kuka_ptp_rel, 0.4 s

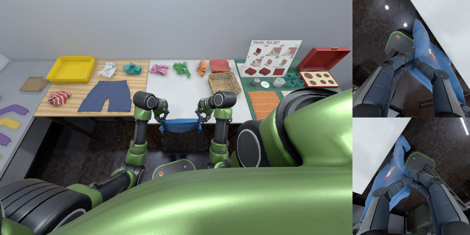R joints 18 -12 141 30 -106 148, 349 -251 1005, -14 4 -99, -85 -52 10, 0, tips 0 -9 144, 12 2 146, -12 2 146. L joints -30 7 121 22 -99 158, 411 -20 1004, -13 4 -99, 45 -89 -9, 0, tips 0 8 145, 12 -1 146, -12 -2 146. Torso joints 680. Base. Camera 92 -18 1664, 42 -12 -90, -27 -96 0

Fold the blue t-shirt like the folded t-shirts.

R: PTP_REL {A1 -0.19, A2 0.72, A3 0.67, A4 0.12, A5 -1.13, A6 0.86}
R: GRIP(0.1)
L: PTP_REL {A1 -0.06, A2 0.58, A3 0.54, A4 0.04, A5 -1.02, A6 0.47}
L: GRIP(0.2)
SET_torso({t1 -34.5})
